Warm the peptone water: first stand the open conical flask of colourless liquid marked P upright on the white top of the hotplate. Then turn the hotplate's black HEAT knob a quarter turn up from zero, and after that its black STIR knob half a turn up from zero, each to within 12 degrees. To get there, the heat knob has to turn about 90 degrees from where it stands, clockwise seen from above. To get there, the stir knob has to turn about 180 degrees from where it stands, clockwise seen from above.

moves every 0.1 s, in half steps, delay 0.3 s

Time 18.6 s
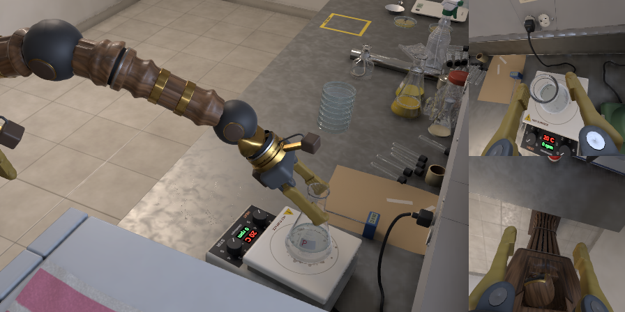C537 R416624381500600500457500410100e361562328 L545652415572568489485500401065e430588434

L426502526502468521500
L432508535500462524497
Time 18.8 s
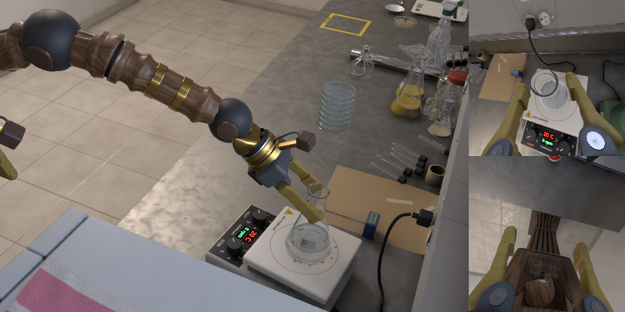C537 R417624381500600500457500410100e361562328 L542652416572569490486500401065e429586434

L438518545498460526500
L447524551498460526492
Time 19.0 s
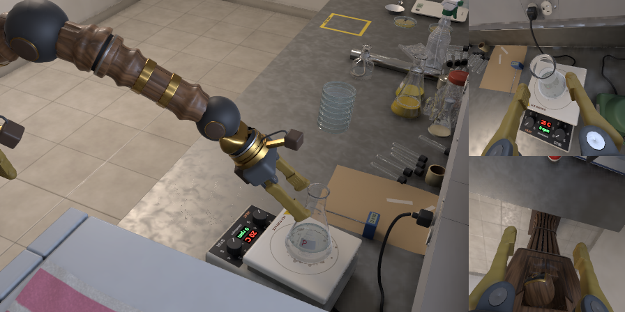C537 R416624381500600500457500410100e361562328 L534652418568573497496500400065e424580429

L459530557496460527500
L470536559495462525496
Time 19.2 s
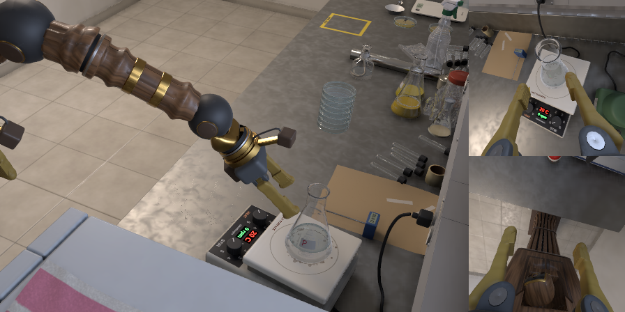C537 R416624381500600500457500410100e361562328 L529653421562578504508499400062e421579425

L477538562493462524500
L480540562491462523495
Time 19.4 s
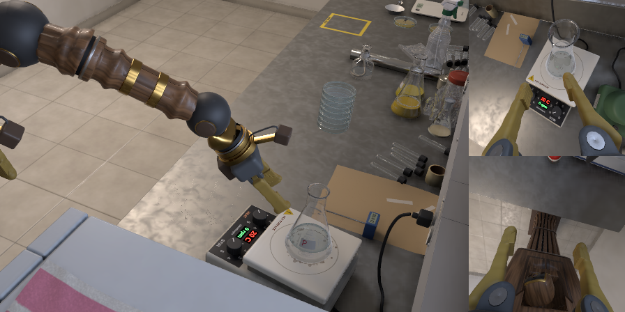C537 R416624381500600500457500410100e361562328 L526655425557582509517499401057e421579424

L480540560490462524500
L480544555489462522495
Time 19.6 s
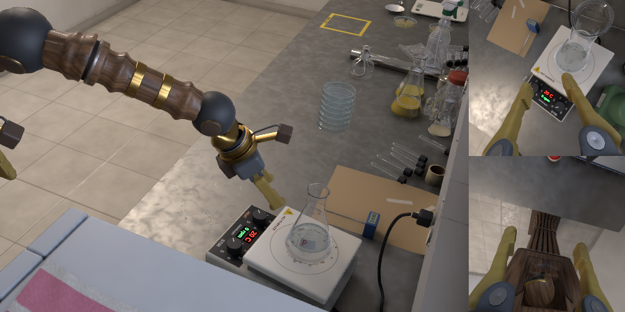C537 R416624381500600500457500410100e361562328 L524659429549586514528500404053e422581424

L479554548489460522500
L477564540487460523500
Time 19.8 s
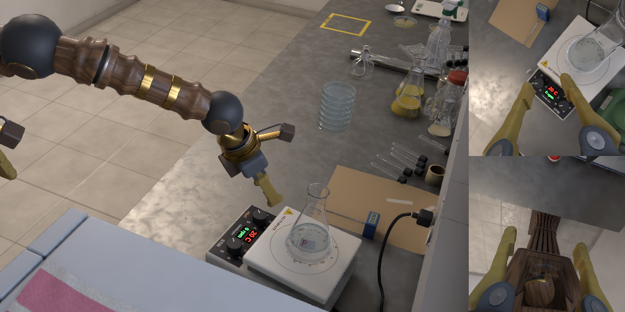C537 R416624381500600500457500410100e361562328 L523663436539591518542500409048e426586427

L478560527490468517500
L478550517493482512500
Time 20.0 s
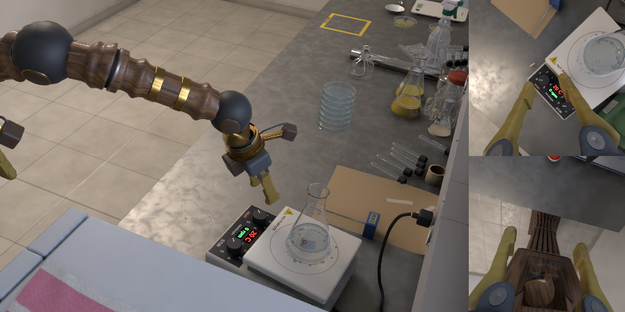C537 R416624381500600500457500410100e361562328 L522667439532593518550500414043e428588428

L480536509
L480526506
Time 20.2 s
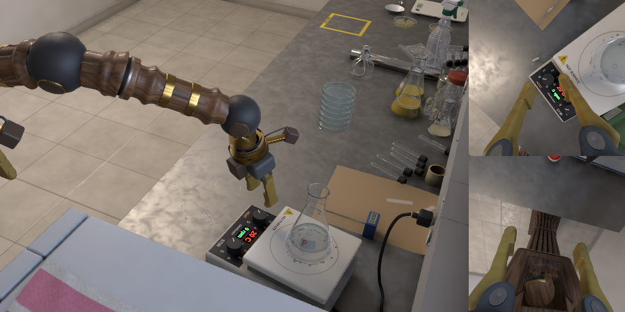C537 R416624381500600500457500410100e361562328 L521673443522596518562500421043e433596433

L481518508
hold
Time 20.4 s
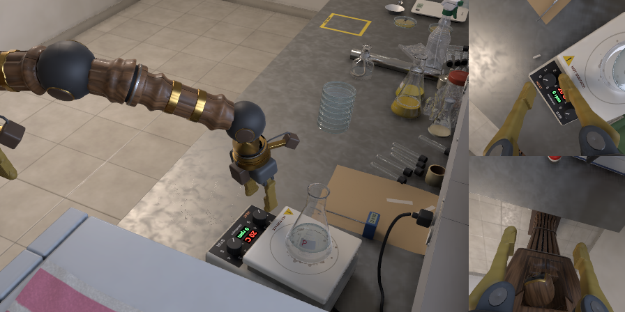C537 R416624381500600500457500410100e361562328 L521676443520596518564501423043e434599434

hold
hold
